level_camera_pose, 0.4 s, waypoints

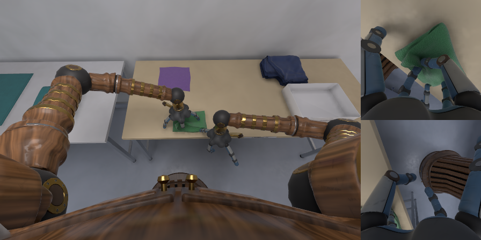R 225 868 269, 12 98 -17, -80 -1 -60, 40, tips 0 -30 179, 146 0 157, 0 29 179, -146 0 157. L 7 864 435, 9 100 -3, -21 5 98, 3, tips 0 13 175, 116 0 176, -1 -10 174, -115 0 177. Base. Camera 1704, 0 88 47, 100 0 0
R556717317512598483420499440040t500500500i500500500m500500500r500500500 L502716359509600497479505598003t500500500i500500500m500500500r500500500 B500500500

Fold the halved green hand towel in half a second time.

R556717317512598482420499440040r503500502 L499716355509599497479505598000t500494496m500510494r499500500
